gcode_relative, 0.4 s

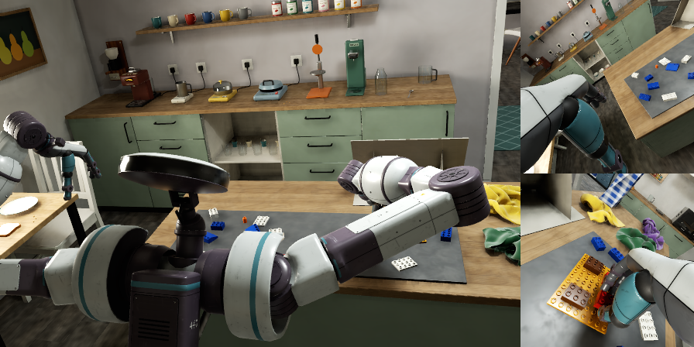R 706 -435 56, 0 1 -100, 23 -97 0, 27, tips 21 34 153, 34 81 155, 9 81 154. L 361 459 395, 0 0 -100, -100 0 0, 119, tips 21 14 152, 30 -130 154, 6 -130 154. Base. Camera -707 -503 962, 85 31 -42, 28 -95 -13

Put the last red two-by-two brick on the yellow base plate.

T1 G91 G1 X-1.3 Y-3.8 Z-6.7 A-0.5 B-0.4 C-1.5 S11.9
